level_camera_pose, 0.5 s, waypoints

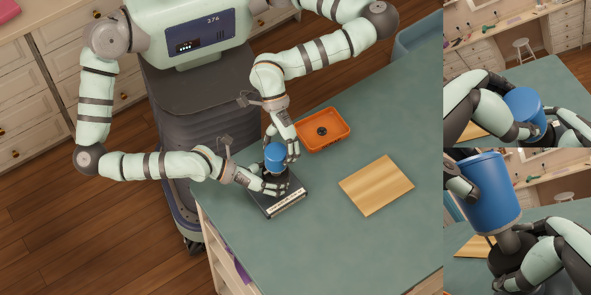R 38 1471 826, 78 43 45, 50 0 -87, 62, tips 13 3 104, 18 77 105, 4 79 105. L 36 1370 823, -28 91 -32, -73 2 69, 47, tips 14 -9 104, 16 -69 105, 3 -68 105. Camera 1565, -6 85 53, 100 7 0
R510868456578543545550500413062t500500500i500500500m500500500 L509843456472591468427502569047t500500500i500500500m500500500

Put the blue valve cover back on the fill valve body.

R509868456579543545549500413048t505551484i499464494m500479497 L508841455472591469427501569032t503454482i501533490m501519495
